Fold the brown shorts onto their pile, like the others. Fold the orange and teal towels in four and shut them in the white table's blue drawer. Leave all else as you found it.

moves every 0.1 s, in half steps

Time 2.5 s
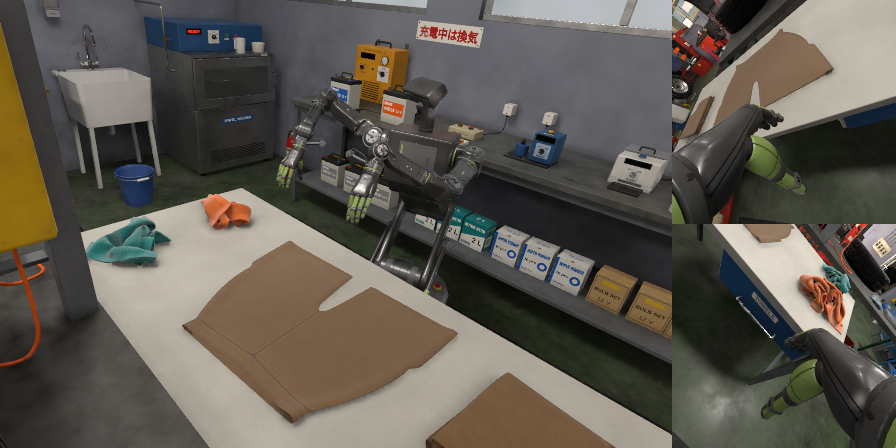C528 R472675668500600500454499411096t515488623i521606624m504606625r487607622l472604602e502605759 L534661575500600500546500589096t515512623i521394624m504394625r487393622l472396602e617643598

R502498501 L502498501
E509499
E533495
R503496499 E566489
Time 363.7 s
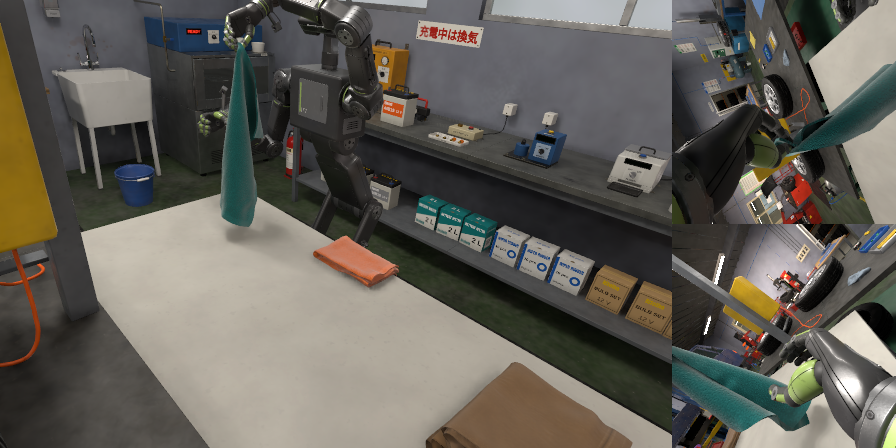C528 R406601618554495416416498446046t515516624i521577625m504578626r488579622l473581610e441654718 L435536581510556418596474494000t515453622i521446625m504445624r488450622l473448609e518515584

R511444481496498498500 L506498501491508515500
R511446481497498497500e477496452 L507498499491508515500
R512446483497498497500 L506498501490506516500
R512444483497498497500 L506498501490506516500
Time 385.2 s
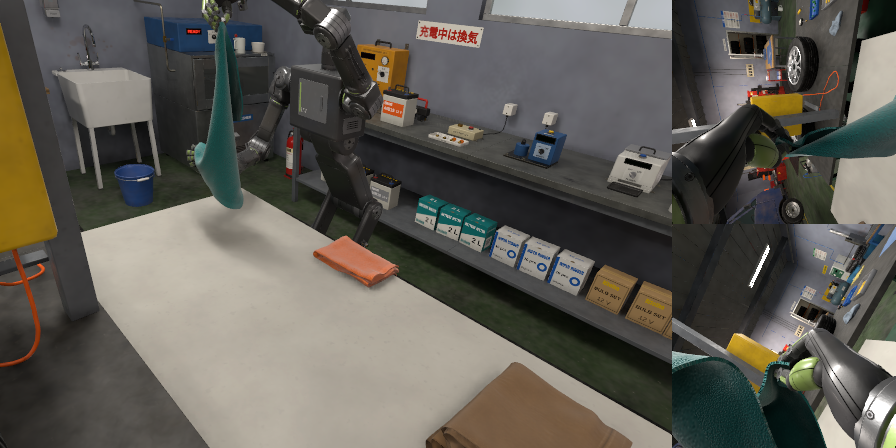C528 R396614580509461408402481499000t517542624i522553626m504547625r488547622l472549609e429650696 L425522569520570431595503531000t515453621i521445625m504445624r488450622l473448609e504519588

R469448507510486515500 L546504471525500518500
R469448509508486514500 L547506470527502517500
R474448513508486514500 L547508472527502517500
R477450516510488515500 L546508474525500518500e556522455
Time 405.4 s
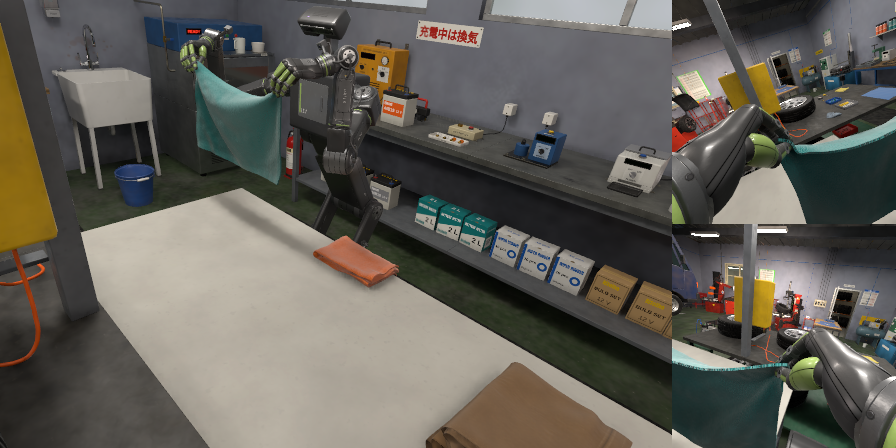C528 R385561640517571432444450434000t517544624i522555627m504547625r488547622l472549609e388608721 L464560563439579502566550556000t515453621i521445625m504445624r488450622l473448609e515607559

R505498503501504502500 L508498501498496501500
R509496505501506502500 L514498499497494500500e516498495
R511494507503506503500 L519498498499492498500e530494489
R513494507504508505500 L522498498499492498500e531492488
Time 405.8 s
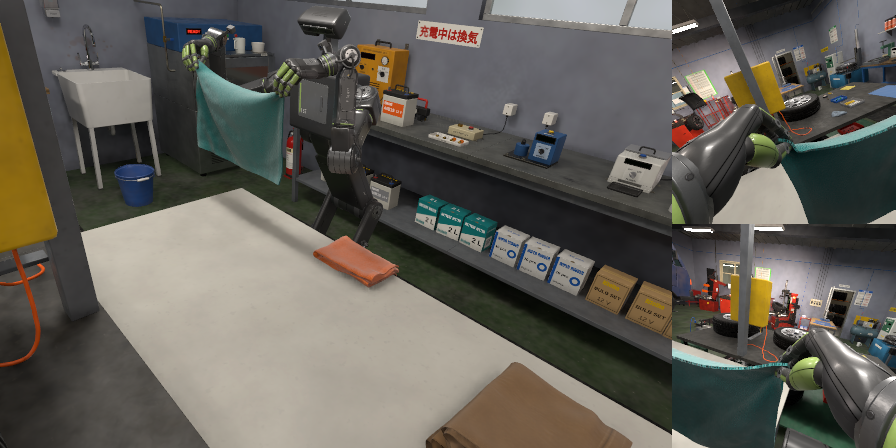C528 R386560641513572432442450436000t517544624i522555627m504547625r488547622l472549609e388607722 L467560563439579498564550559000t515453621i521445625m504445624r488450622l473448609e518607557

R513496507504508505500 L523498497499490498500e530492489
R512496506505508503500 L523498497499490498500e531492491
R509496505505506503500 L519498498499492498500e529492492
R508496507503506503500 L514500499499494498500e525496493
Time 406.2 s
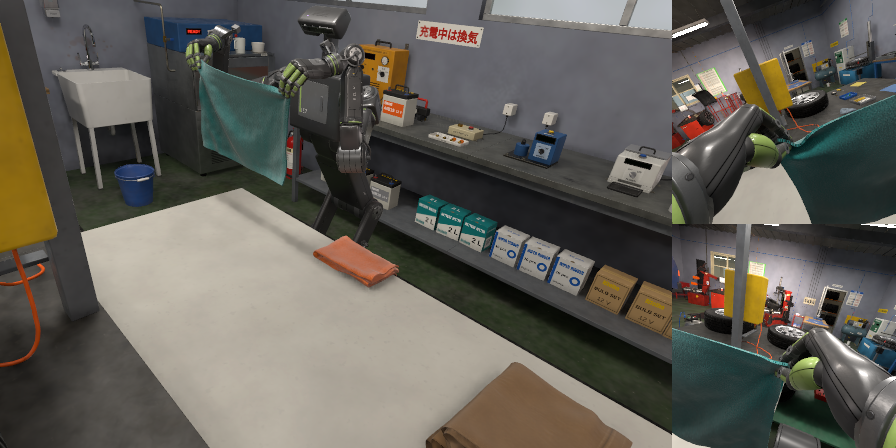C528 R388560642507575434440450438000t517544624i522555627m504547625r488547622l472549609e387604724 L471561562441580493560550562000t515453621i521445625m504445624r488450622l473448609e525605555

R505498503 L510498500e516498495
hold
hold
hold
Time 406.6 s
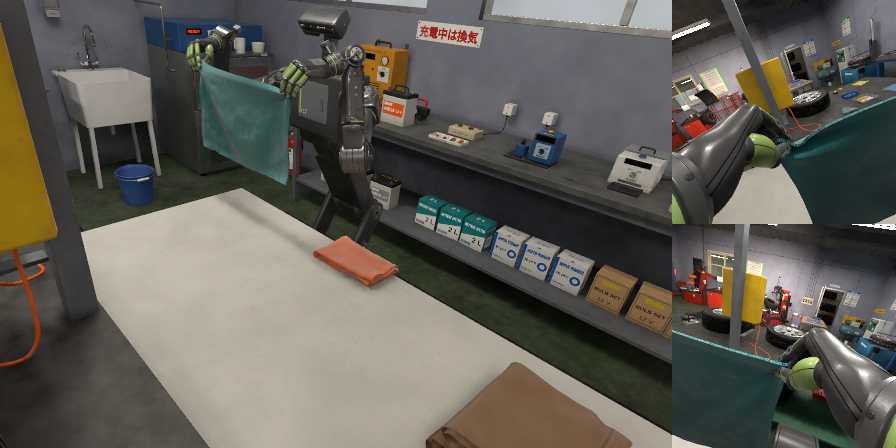C528 R388560642506575434439450438000t517544624i522555627m504547625r488547622l472549609e387604724 L471560562441580493560550562000t515453621i521445625m504445624r488450622l473448609e527604555

R503500503 L503500500
R503506503e500508500 L504506502e500510500
R503516503e499520498 L504518502e500520500
R501530502e499532498 L503530500e500532500
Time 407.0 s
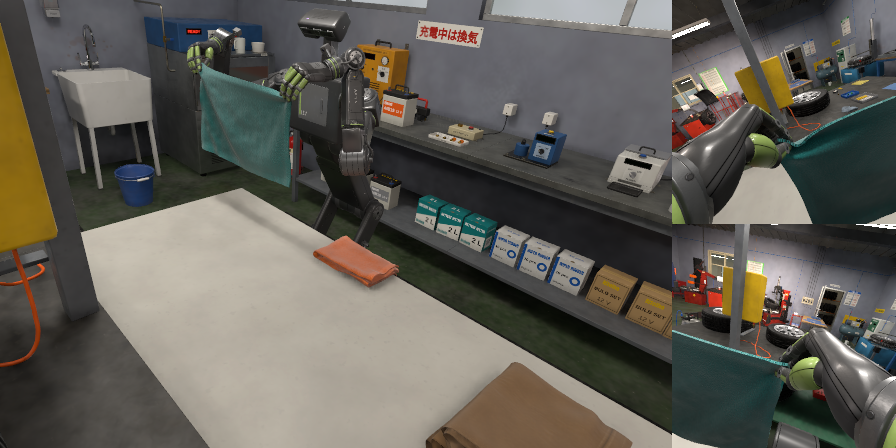C528 R388563642506575434439450438000t517544624i522555627m504547625r488547622l472549609e387606724 L471564562441580493560550562000t515453621i521445625m504445624r488450622l473448609e527606555

R501540502e500542500 L503540500e501542502
R501548502e504550502 L503550500e505552503
R503546503e504548502 L503548500e505552503
R503538503e500540500 L503538500e500540500
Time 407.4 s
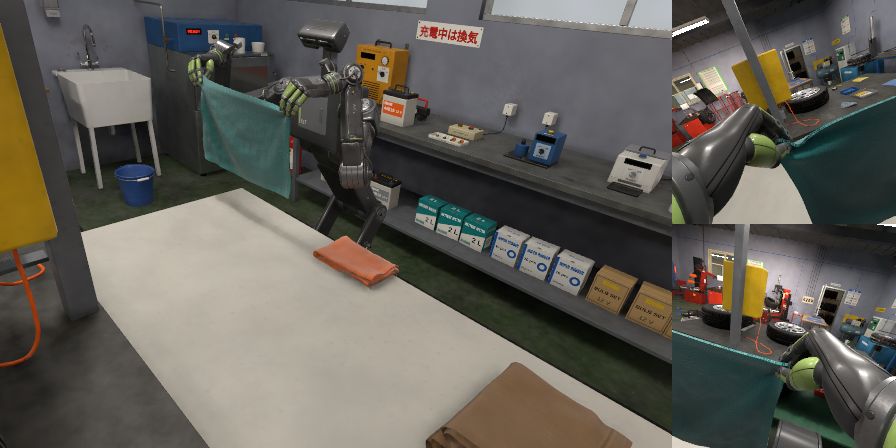C528 R388574642506575434439450438000t517544624i522555627m504547625r488547622l472549609e388616724 L471575562441580493560550562000t515453621i521445625m504445624r488450622l473448609e528617555

R501538502e500540500 L504536502e499540498
R501536502e500538500 L504536502e500538500
R501532502e500534500 L503534500e500536500
R501532502e498532501 L503532500e499534498
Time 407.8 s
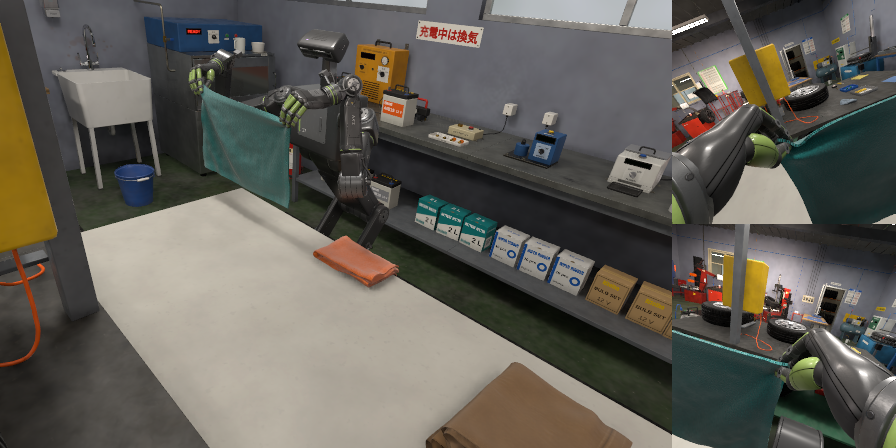C528 R388582642506575434439450438000t517544624i522555627m504547625r488547622l472549609e388625724 L471583562441580493560550562000t515453621i521445625m504445624r488450622l473448609e528626555

R501538502e498540501 L503538500e500540500
R503538503e500540500 L503538500e502540499
R503538503e500540500 L503538500e502540499
R501538502e499540498 L503538500e500540500
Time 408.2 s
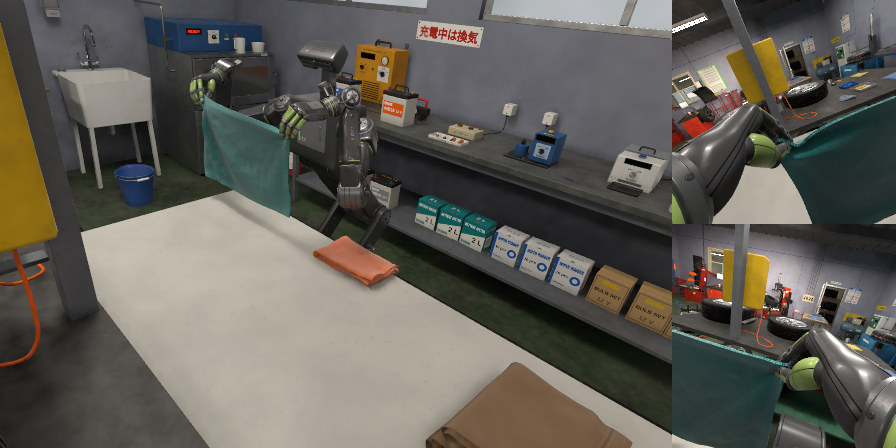C528 R388591642506575434439450438000t517544624i522555627m504547625r488547622l472549609e387634725 L471592562441580493560550562000t515453621i521445625m504445624r488450622l473448609e528635555

R501538502e499538498 L503538500e500540500
R501536502e500538500 L503536500e499538498
R501530502e497532500 L503530500e497532497
R503520503e495524497 L503520500e496522495
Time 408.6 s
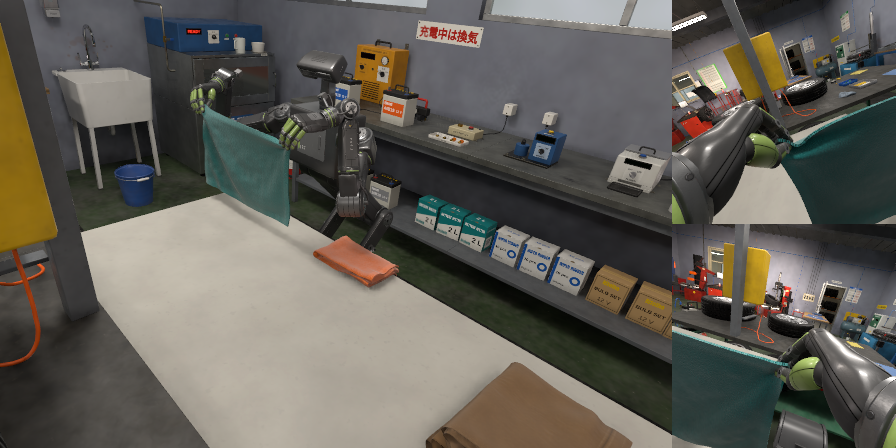C528 R388599642506575434439450438000t517544624i522555627m504547625r488547622l472549609e387642724 L471600562441580493560550562000t515453621i521445625m504445624r488450622l473448609e527643555

R503508503 L504510502e497512497
hold
hold
hold
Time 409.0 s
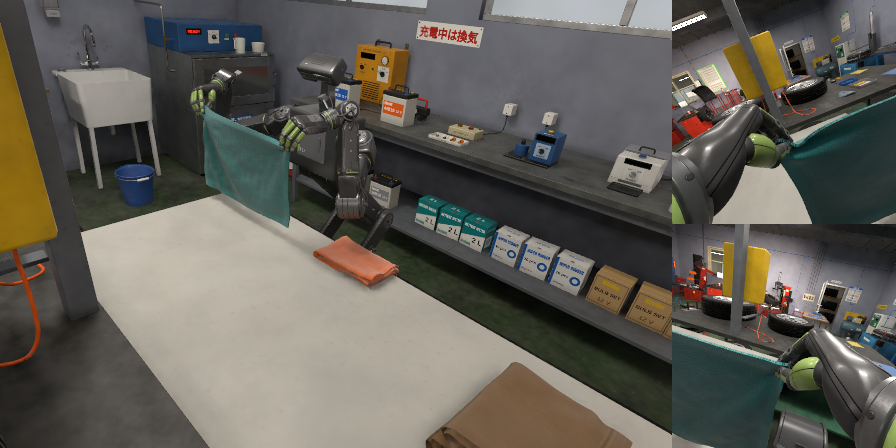C528 R388600642506575434439450438000t517544624i522555627m504547625r488547622l472549609e387644724 L472601562441580493560550562000t515453621i521445625m504445624r488450622l473448609e527644555

L503498500
hold
hold
hold
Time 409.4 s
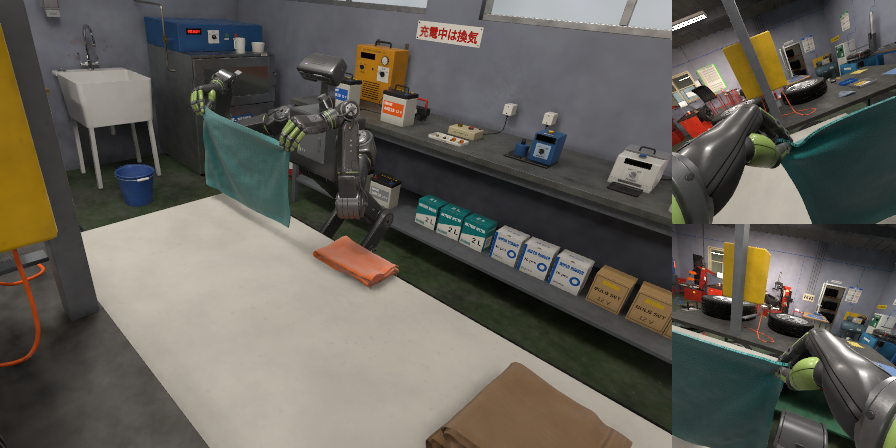C528 R388600642506575434439450438000t517544624i522555627m504547625r488547622l472549609e387644724 L471600562441580493560550562000t515453621i521445625m504445624r488450622l473448609e527644555

hold
hold
hold
hold
hold
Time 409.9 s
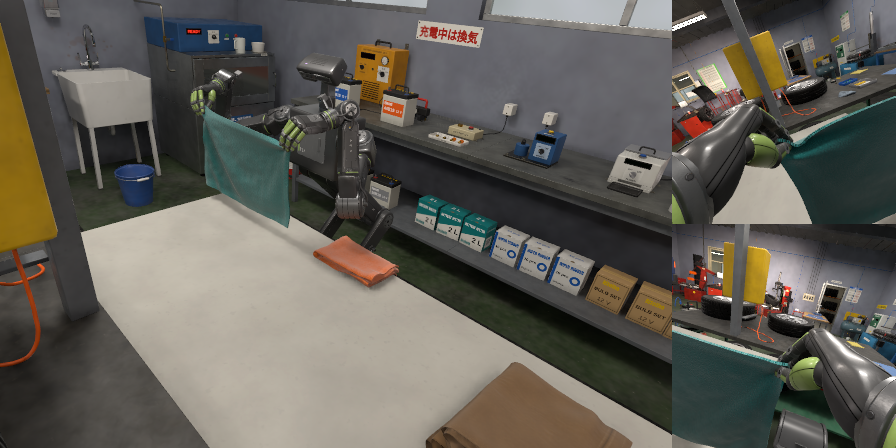C528 R388600642506575434439450438000t517544624i522555627m504547625r488547622l472549609e387644724 L471600562441580493560550562000t515453621i521445625m504445624r488450622l473448609e527644555

R507508505501500502500 L507508505496498498500e513504500
R510518510 L508518509495496497500e527506499
R510526512 L506524511495494494500e540504496
R509532511 L505530509492494491500e550502496
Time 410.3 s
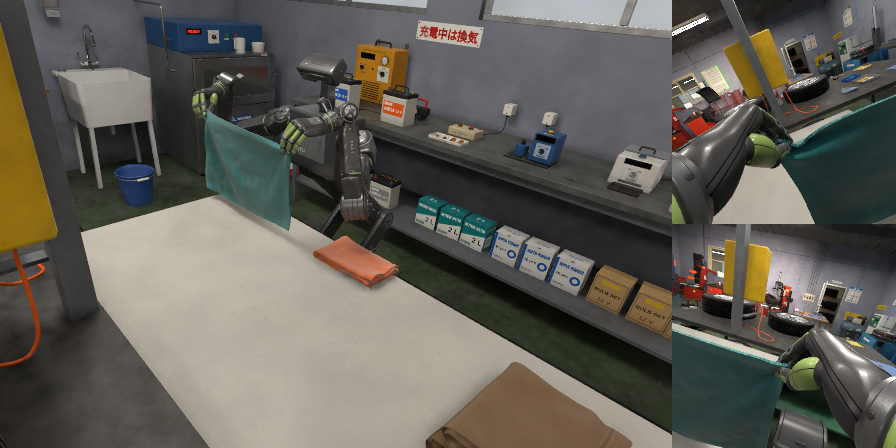C528 R390604643506575434440450438000t517544624i522555627m504547625r488547622l472549609e389647726 L472604563443582489560550563000t515453621i521445625m504445624r488450622l473448609e532645554

R503534503 L500534503492496493500e555508502
R495536494 L495538494496498495500e556516506
R485534484501500502500 L486536483e550518508
R478532476 L477532475e532522511
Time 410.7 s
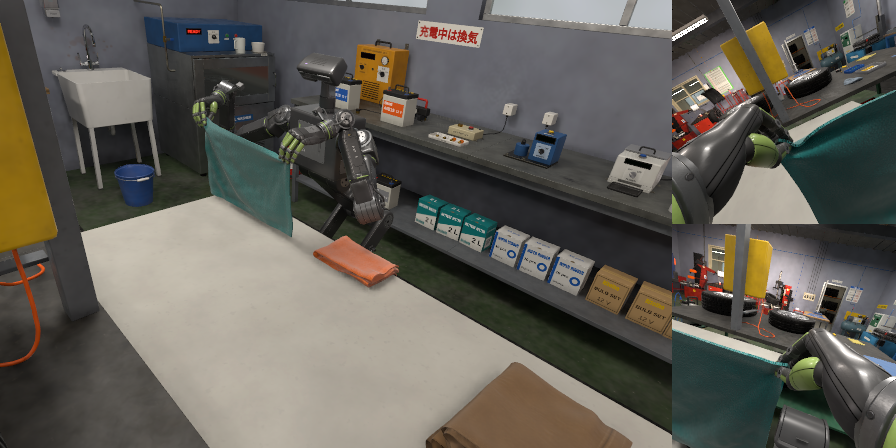C528 R388612642506575434440450438000t517544624i522555627m504547625r488547622l472549609e392655727 L471612562447583485560550562000t515453621i521445625m504445624r488450622l473448609e543647555

R473526473 L475526472
R470522473 L473522470
R472520471 L472520469
R473518473 L472518469
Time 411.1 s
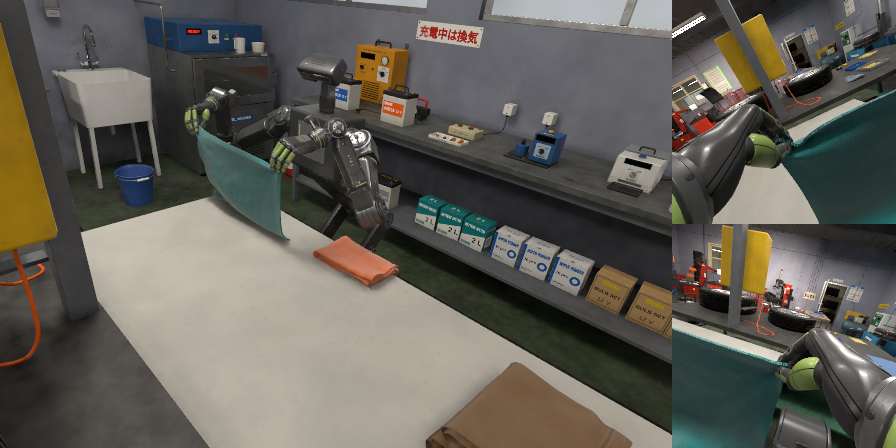C528 R382617635506575435440450437000t517544624i522555627m504547625r488547622l472549609e394658724 L464618555447583485561550562000t515453621i521445625m504445624r488450622l473448609e544652557

R474520474 L475522472
R476524476 L477526475
R477528478 L478528476
R478530479 L478530476
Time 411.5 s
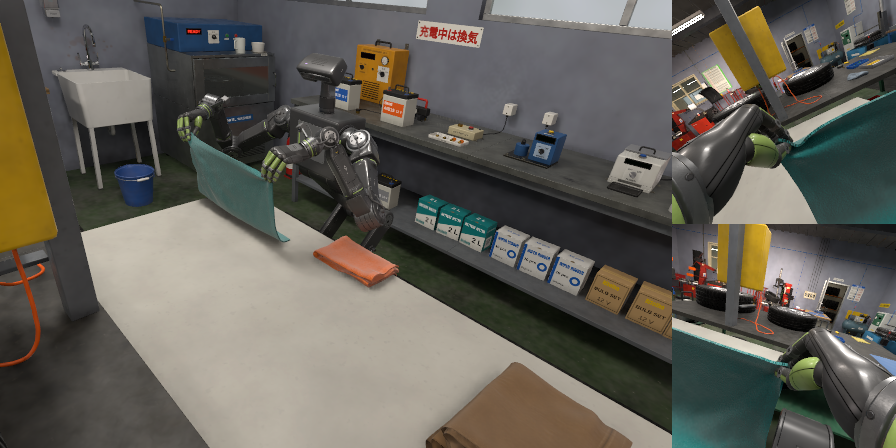C528 R376623629506575434440450437000t517544624i522555627m504547625r488547622l472549609e395661722 L459623549447583485561550562000t515453621i521445625m504445624r488450622l473448609e544656560

R479532481 L480532478
R481532479 L481532477
R481532479 L481532477
R481534479 L480532478
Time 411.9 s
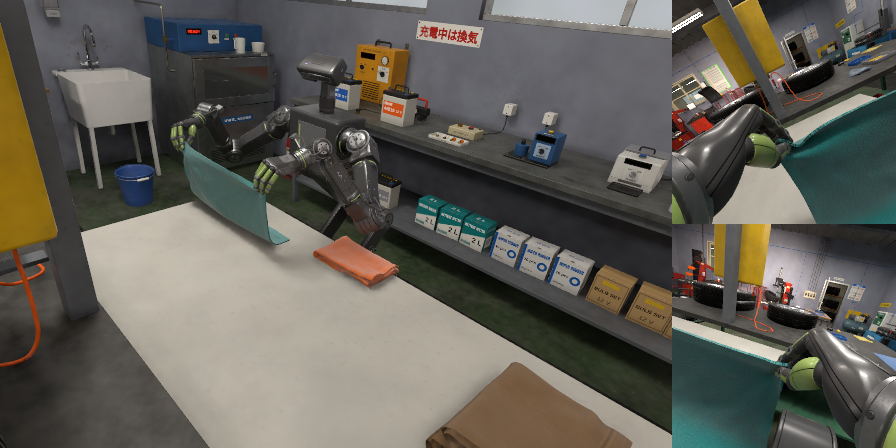C528 R371631624506575434440450437000t517544624i522555627m504547625r488547622l472549609e397665720 L454631544447583485561550562000t515453621i521445625m504445624r488450622l473448609e544661562

R479532481 L480532478
R479532481 L481532479
R479532481 L482530478
R479530481 L481530477
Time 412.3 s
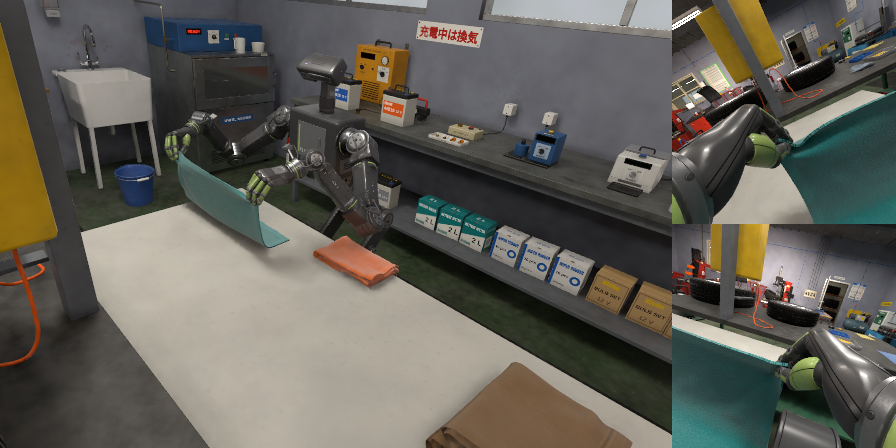C528 R366638619506575434440450438000t517544624i522555627m504547625r488547622l472549609e399668718 L449639539447583485561550562000t515453621i521445625m504445624r488450622l473448609e544664565

R481528482 L482528478
R483526483 L485526481
R487520487 L489520486
R491514492 L491514489
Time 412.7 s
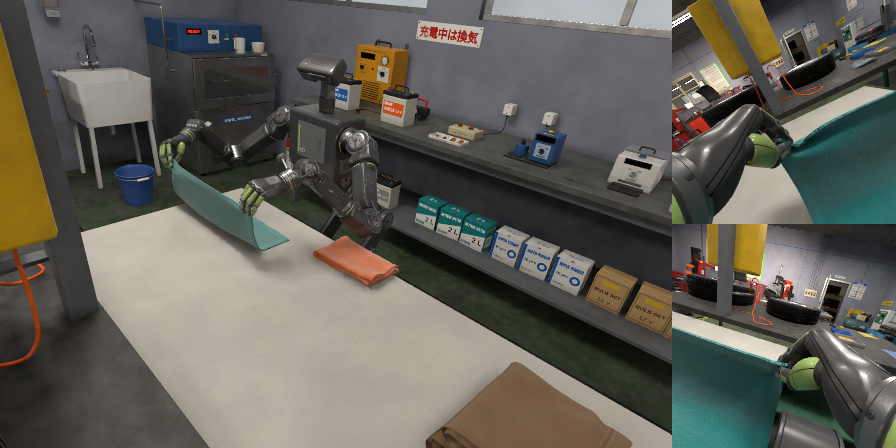C528 R362644615506575434440450438000t517544624i522555627m504547625r488547622l472549609e400670715 L445645535447583485561550562000t515453621i521445625m504445624r488450622l473448609e543667566

R495508497 L496506495
hold
hold
hold
hold
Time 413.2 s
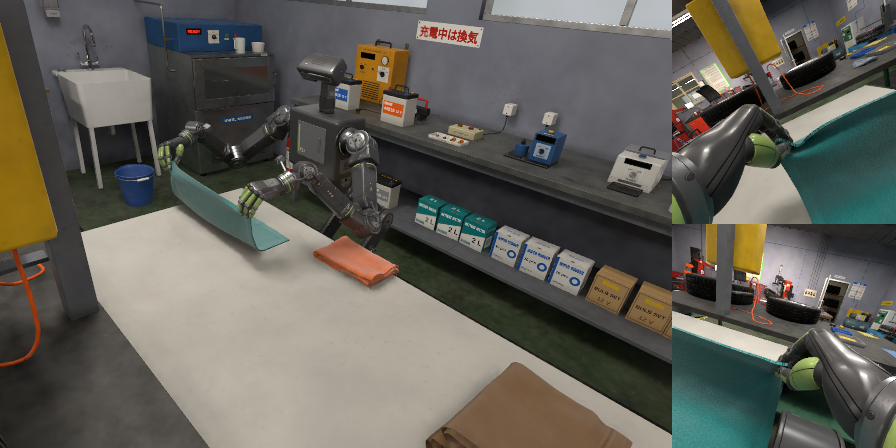C528 R362646615506575434440450438000t517544624i522555627m504547625r488547622l472549609e400670715 L444646534447583485560550562000t515453621i521445625m504445624r488450622l473448609e542667567

hold
hold
R503504503 L504506502498500501500
R503512503 L507516505
R505520506498502501500 L509524508500502503500
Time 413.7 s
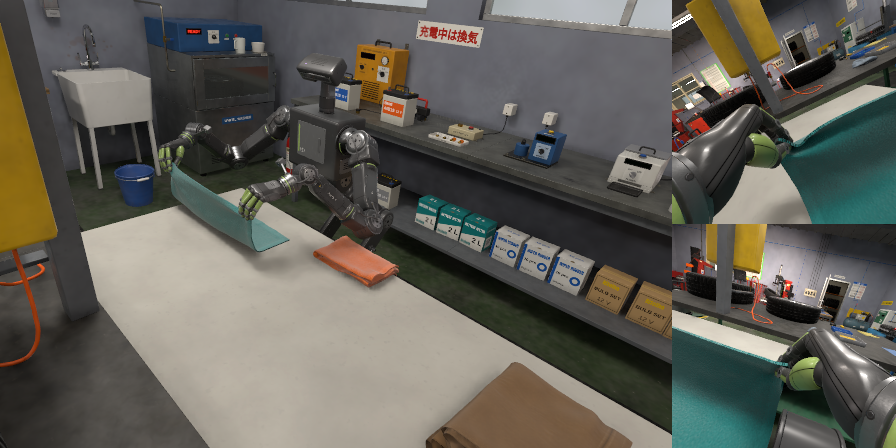C528 R362648615505575434440450438000t517544624i522555627m504547625r488547622l472549609e401671715 L445648535446583485560551562000t515453621i521445625m504445624r488450622l473448609e544669568

R506524508497502503500 L512526508501502504500
R512526511497500503500 L517528515499502506500
R517528517497500505500 L519528518497500505500
R522526524495500507500e534526529 L523528522494500505500
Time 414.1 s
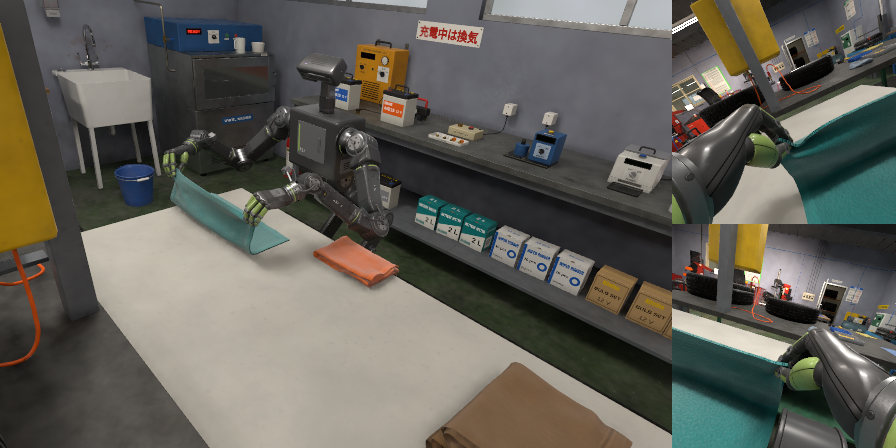C528 R364654617503573432441446440000t517544624i522555627m504547625r488547622l472549609e406675720 L448655538442580484559554560000t515453621i521445625m504445624r488450622l473448609e550673573

R524524527494500505500 L524526527494500505500
R525524528495500504500 L526526526495500504500
R525524528497500505500 L524524524495500504500
R524524527497500505500 L524524524494500505500
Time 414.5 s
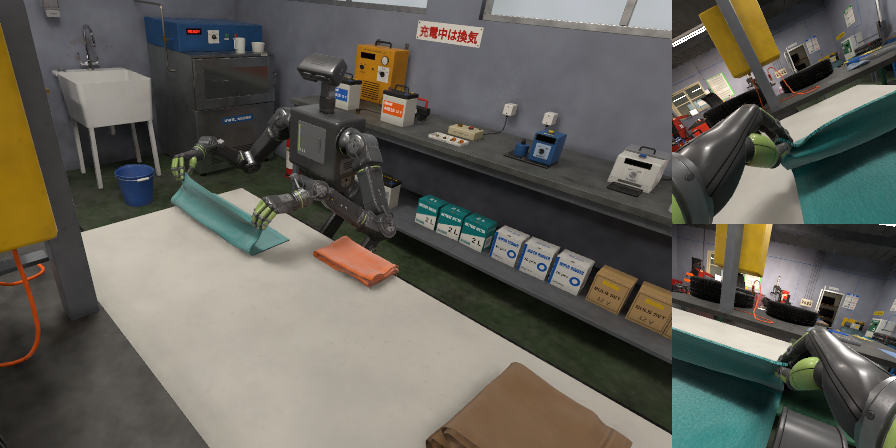C528 R370660623500571429444442442000t517544624i522555627m504547625r488547622l472549609e414680728 L453661543439577481556559558000t515453621i521445625m504445624r488450622l473448609e558678580

R524524527495500504500 L526524526495500507500
R526522526495500504500 L526522526497500505500
R524522527497500505500 L524522527495500504500
R524522527495500507500 L526524526495500504500
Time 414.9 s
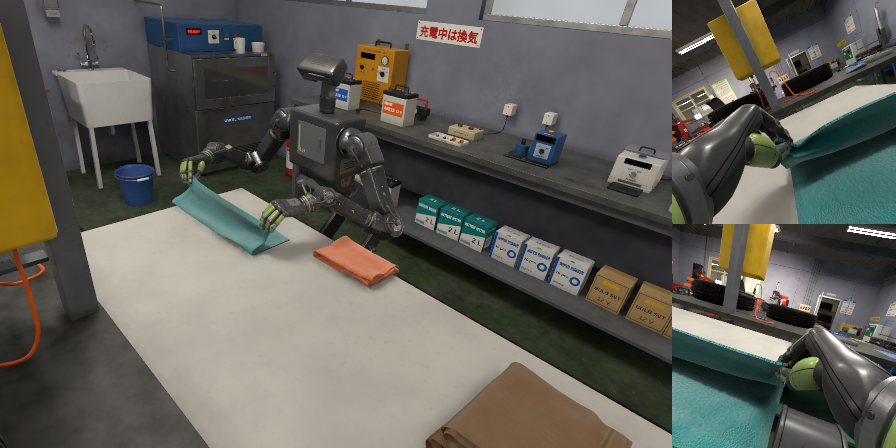C528 R375665628498568427446438444000t517544624i522555627m504547625r488547622l472549609e422682736 L458666549436574478554563556000t515453621i521445625m504445624r488450622l473448609e566681589

R524522527494500505500 L526524526495502504500
R524520527495500504500 L524522524495502504500
R526522526498500504500 L524522524495500504500
R526522526497500503500 L526522526495500504500
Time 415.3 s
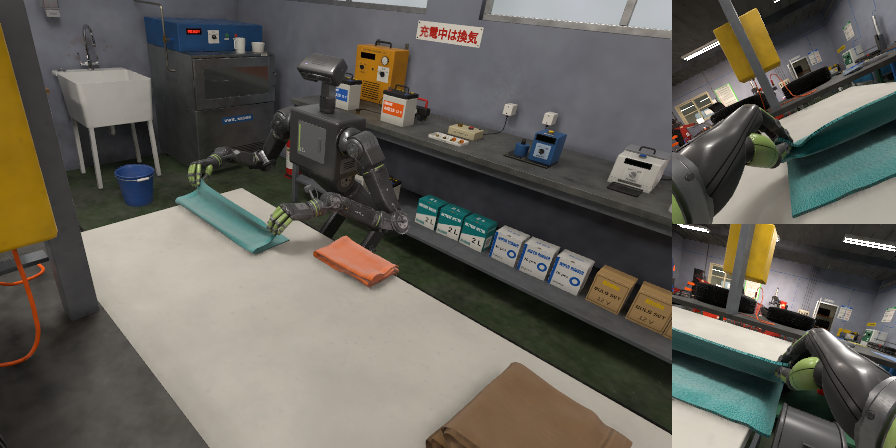C528 R381670634496565424448434446000t517544624i522555627m504547625r488547622l472549609e430682744 L464671554434571476552566554000t515453621i521445625m504445624r488450622l473448609e574683599

R524520527495500504500 L524522527495500504500
R523518525 L522520524497500503500
R520518522497500503500 L521518519497500503500
R515514516497500503500 L517516515497500503500
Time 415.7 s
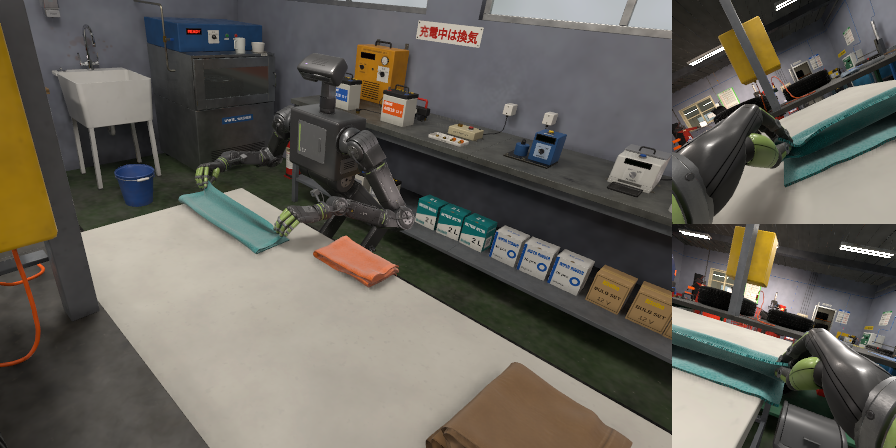C528 R386675639494563422449431448000t517544624i522555627m504547625r488547622l472549609e437679752 L469675560432569474550569552000t515453621i521446625m504445624r488450622l473448609e580683610

R510510512 L512510511
R505506506 L507506505
R501502502
L499500498
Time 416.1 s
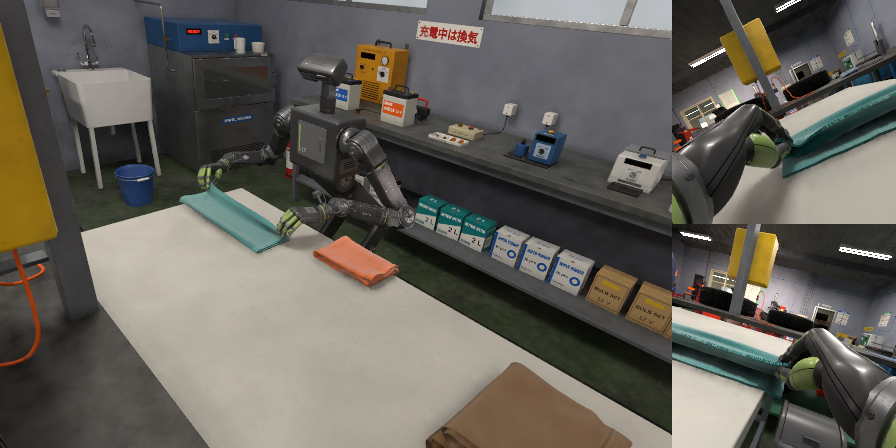C528 R387676640494563422449431448000t517544624i522555627m504547625r488547622l472549609e438678755 L470676561432568474550570551000t515453621i521446625m504445624r488450622l473448609e582682613

hold
Rt505541474 Lt506467479i498523488
R499500498498500501500t503532482i497477489m501493495r500502500l500502501 L499500498t504476487i498518492m500508497r500499500l500499500
R499502498t500512494i498490495m500501498r500506500l500505501 L499502496t501495497i499506497m500502499r500494500l500494500
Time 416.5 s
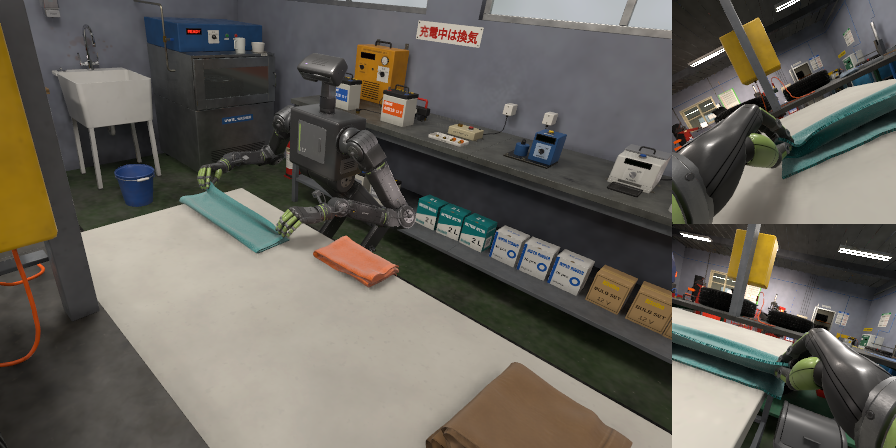C528 R387676640494562422450430449000t517544624i522555627m504547625r488548622l472550609e438677755 L470677561432569474550570551000t517453622i524446625m504445624r488449622l473447609e582682613

R497504500t498493500i499503499m500510500r500510500l500509500 L499504496t499510502i498497500m500498501r500492500l500495500
R496502498t498493501i499500499m500509501r500507500l500506500 Lt498515503i497494500m501494501r500491500l500493500
R497502497t498485502i499503498m501514501r500509500l500506500 L497502497501500502500t499515503i498495500m500494501l500493500
Rt498488501m501511501l500507500 Lt500511501i499493500m500494500r500495500l500493500
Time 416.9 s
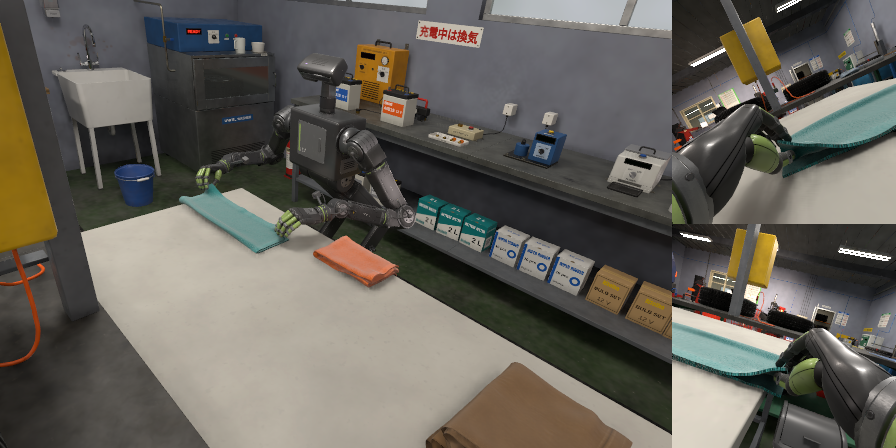C528 R387676640494562422450430449010t515534625i521558625m504560625r488559622l472559609e438677755 L470677560432568474550570552015t515468625i520439625m504439625r488439622l473438609e582683613

R498500501i500506499m500507500r500507500l500507500 L500500497t500504500i500496500r500496500l500495500
R494500505t500496500i500506500m500503500r500505500l500507500 L503500495500502500500t500503500i501496500m500496500r500495500l500494500
R489498509t501497500i500505501m500503500r500505500l500506500 L508500491t500502500i501497500m500497500r500496500
R487498513t500496500i500505501m500504500r500505500l500506500 L514498489t500504500i500496500m500496500r500495500l500495500
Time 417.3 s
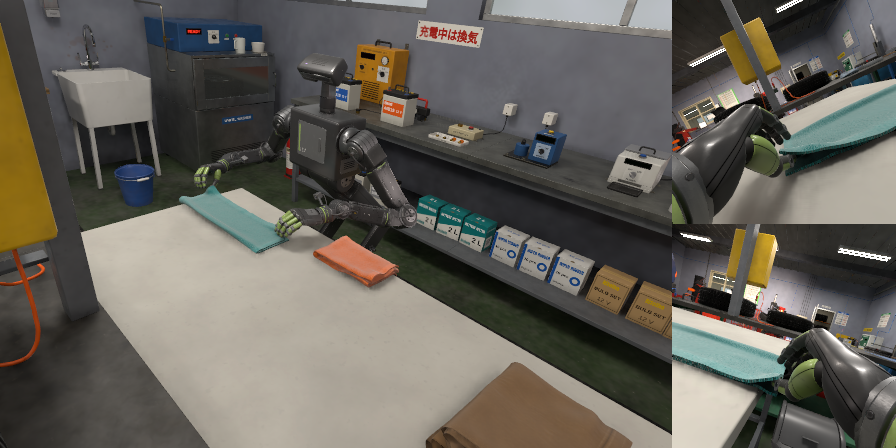C528 R385676642494562422450430449023t515528625i521566625m504566625r488566622l472568609e436675757 L471677559431568474550570551024t515472625i521434625m504434625r488434622l473431609e584681612

R484496518t500497500e486472521 L519496485i500497500r500497500
R481494521t500496500i500504500m500503500r500504500l500504500e482464525 L522494482t500503500i500497500m500496500r500497500l500497500
R479494522e482464525 L523492481t500502500r500498500
R479492522501500502500m500502500e493480516 L525490480t500502500i500498500r500498500l500498500
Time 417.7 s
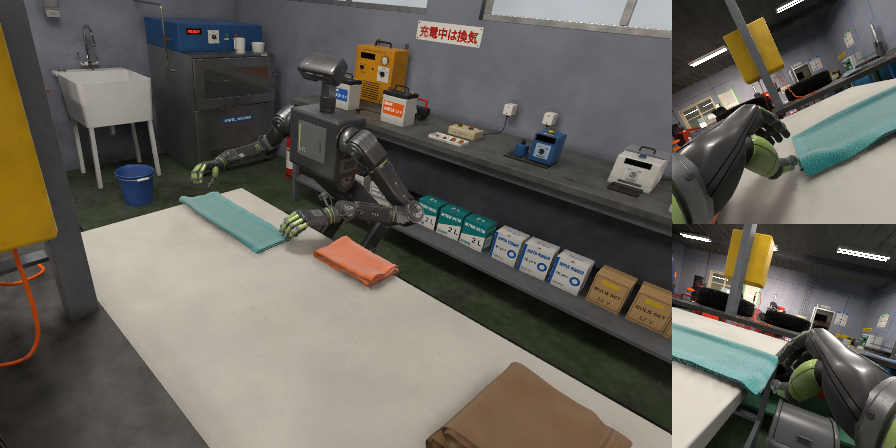C528 R381675647494562422450430449031t515524624i521570626m504570625r488571622l472572609e432667762 L476676555431568474550570551031t515476624i521431625m504430625r488430622l473428609e589676610

R479490519503496500500 L522488480503502497500
R481486515504492499500t500499500i500501500m500501500r500501500l500501500 L517486483505506496500t500502500i500498500m500499500r500499500
R483482511506490501500e487486503 L515480483503508495500i500499500r500499500
R485478510506490501500t500499500i500501500m500501500r500501500l500502500 L514478486503508495500i500499500m500499500r500499500l500499500
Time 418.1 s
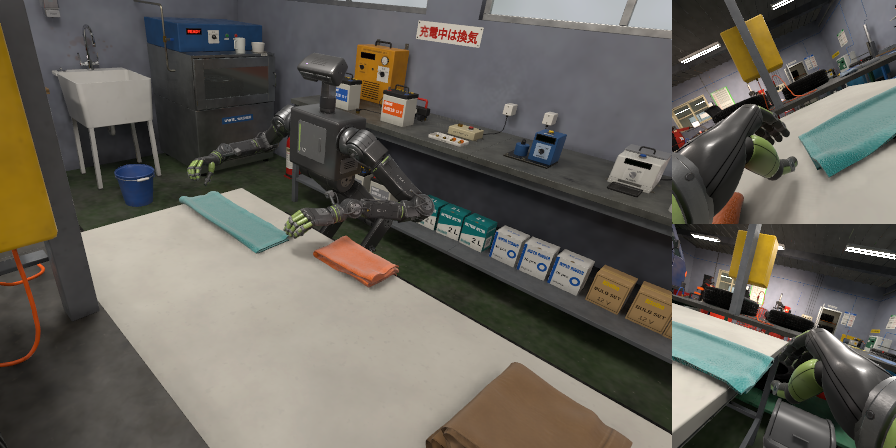C528 R378672650498565424454432443033t515523624i521571626m504571625r488572622l472573609e430665763 L481672552432571479554567551034t515478624i521429625m504429625r488428622l473427609e595666602

R485474507504490499500t500499500i500501500 L513474487503510495500m500499500r500499500
R484472505504492499500t500498500i500501500m500501500r500501500 L511472488505510496500t500501500i500499500m500499500r500499500l500498500
R484470503504492499500i500501500m500501500 L510470490505508496500l500499500
R488472502504492499500 L508470491503506495500
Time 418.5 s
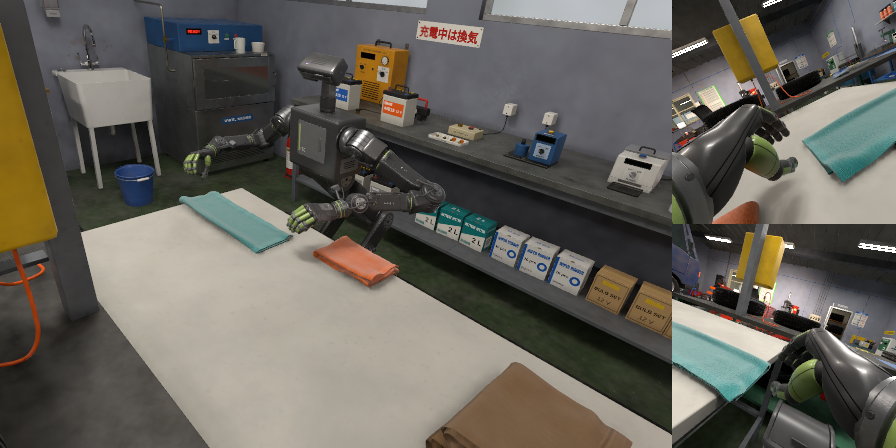C528 R375666651504567426457434438036t515521624i521572626m504572625r488573622l472575609e425662763 L484666550434573486560563549036t514478624i521428625m504428625r488427622l473425609e601651593

R490476500504492499500 L504474492502506496500
R493482498503494500500 L502480496503504497500
R496490498 L500490497502502499500
hold
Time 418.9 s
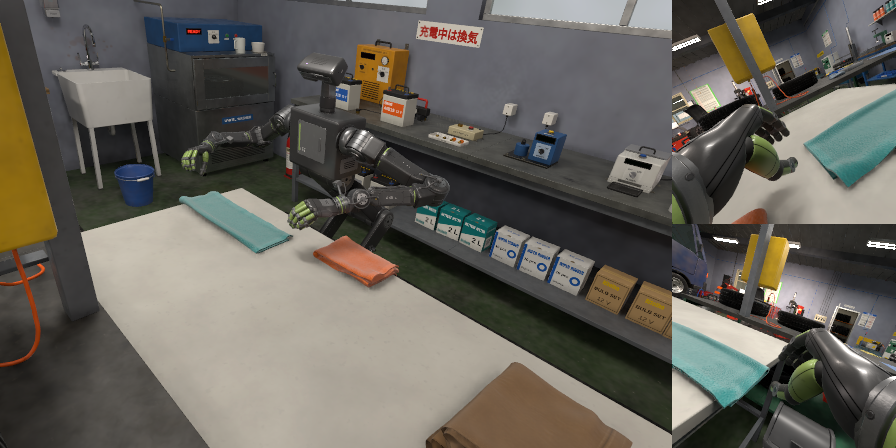C528 R374663652506569427460435435036t515521624i521572626m504572625r488573622l472575609e422659763 L484663549435575489562562548036t514478624i521428625m504428625r488427622l473425609e602642589

hold
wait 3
R497500497 L496500498
R496502495 L495500497
hold
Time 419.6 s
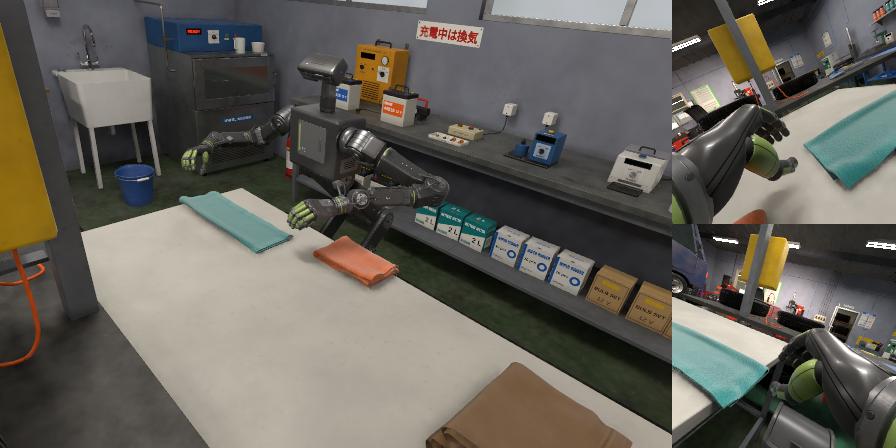C528 R374663651506568427459435436036t515521624i521572626m504572625r488573622l472575609e422659763 L484663549434575489562562548036t514478624i521428625m504428625r488427622l473425609e602642589

hold
hold
R499500498501494502500i500501500m500501500r500501500l500501500 L502496499500504497500t501501500i500499500m500499500r500499500l500499500
R496500495503488503500t500498500i500502500m500502500r500502500l500502500 L500492497501508494500t501503500i500498500m500498500r500498500l500498500
